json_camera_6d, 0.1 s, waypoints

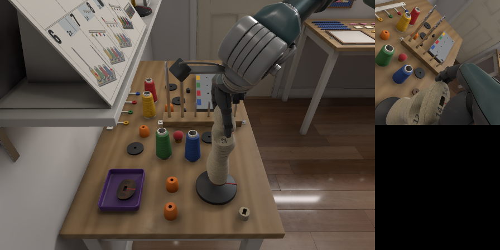R 80 -19 537, 8 76 64, -8 -64 76, 86, tips 15 -3 125, 24 96 126, 6 99 126, -10 42 57, -22 41 52. Base. Camera 591, -1 -77 -63
{"arm": {"position": [0.080, -0.019, 0.537], "rotation": [-0.994, 0.112, -0.014, -0.082, -0.639, 0.765], "gripper": 0.086, "thumb": [0.015, -0.003, 0.125], "index": [0.024, 0.096, 0.126], "middle": [0.006, 0.099, 0.126], "ring": [-0.010, 0.042, 0.057], "little": [-0.022, 0.041, 0.052]}, "base": [0.000, 0.000, 0.000]}

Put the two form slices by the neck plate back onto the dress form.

{"arm": {"position": [0.080, -0.016, 0.540], "rotation": [-0.994, 0.112, -0.013, -0.083, -0.639, 0.765], "gripper": 0.072, "thumb": [0.015, 0.004, 0.126], "index": [0.023, 0.095, 0.127], "middle": [0.007, 0.093, 0.126], "ring": [-0.010, 0.041, 0.058], "little": [-0.021, 0.040, 0.053]}, "base": [0.000, 0.000, 0.000]}
